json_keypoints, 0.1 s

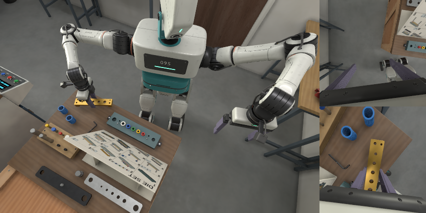R 272 -400 53, 0 0 -100, -98 -20 0, 44. L 408 330 298, 0 0 -100, 0 -100 0, 128. Base. Camera 678 58 910, -47 -6 -88, -19 98 4
{"right": {"points": [272.8, -400.1, 172.9, 303.7, -394.0, 52.8, 241.1, -406.5, 53.0]}, "left": {"points": [407.6, 329.4, 418.2, 407.6, 255.5, 298.2, 407.5, 403.5, 298.3]}, "base": [0.0, 0.0, 0.000]}

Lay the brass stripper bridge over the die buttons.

{"right": {"points": [284.4, -368.6, 184.7, 308.3, -355.5, 64.8, 261.4, -381.3, 64.6]}, "left": {"points": [407.1, 330.0, 418.0, 407.1, 256.0, 298.0, 407.1, 404.0, 298.0]}, "base": [-0.3, 0.0, 0.000]}
